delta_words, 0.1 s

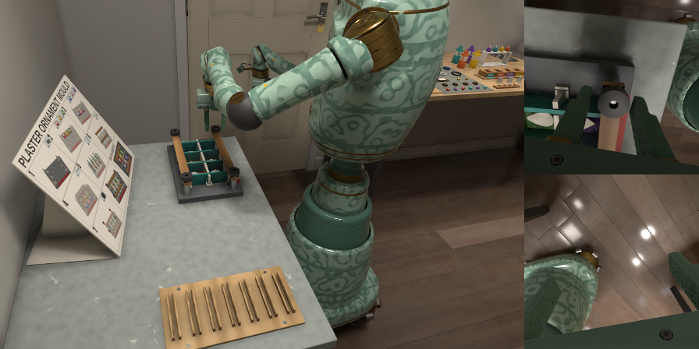R 39 688 1490, 0 100 0, 13 0 99, 110. L -100 594 1087, 0 100 0, 98 0 18, 40. Base. Camera 679, 5 58 82, 100 -8 0

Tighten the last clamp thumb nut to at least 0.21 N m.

R right 0 L right 1 down 1 ccw 29 B500500500
